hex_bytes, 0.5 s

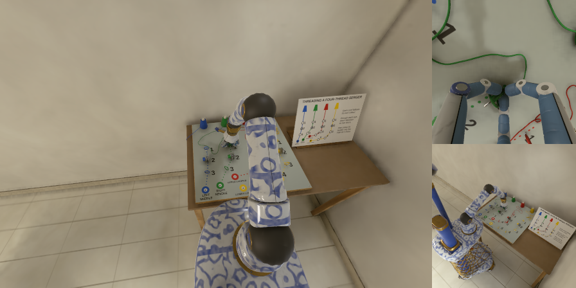R 85 777 621, -3 98 21, 80 -10 59, 9, tips 0 -13 133, 9 5 131, -12 6 133. Base. Head -6 51. Camera 1569, 0 78 62, 100 0 0

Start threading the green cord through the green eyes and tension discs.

7F87FB83B800800800F5B800800800800800800800800800800800800800800
